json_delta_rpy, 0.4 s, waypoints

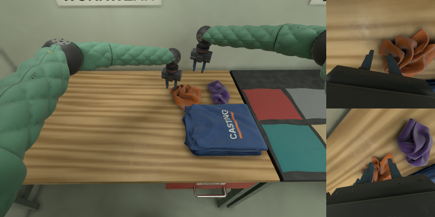R 959 -216 931, 0 0 -100, -39 -92 0, 40. L 901 -53 846, 0 -1 -100, -27 -96 1, 39. Base. Head 0 48. Camera 147 -3 1502, 66 0 -75, 0 -100 0

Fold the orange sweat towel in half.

{"right": {"position": {"x": 0.4, "y": 0.1, "z": -0.4}}, "left": {"position": {"x": 4.6, "y": -4.2, "z": -31.7}, "rotation": {"roll": -3.8, "pitch": 1.3, "yaw": 0.6}, "grip": 0.31}}
